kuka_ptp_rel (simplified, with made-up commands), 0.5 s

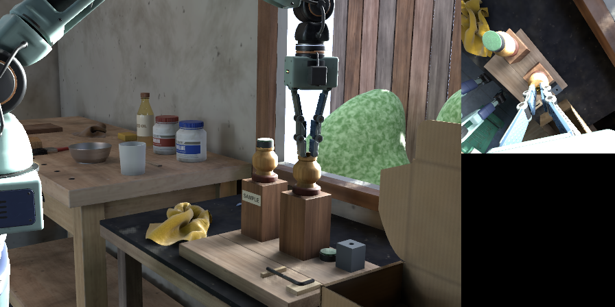R joints -14 44 -23 72 17 68 92, 630 0 1057, 0 0 -100, 98 -22 0, 12. Torso joints 427. Base. Camera 37 -978 1260, 39 90 -19, 92 -39 1

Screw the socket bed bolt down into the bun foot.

PTP_REL {A1 -5.39, A2 2.09, A3 -9.97, A4 0.17, A5 7.57, A6 1.48, A7 45.40}
GRIP(27.3)
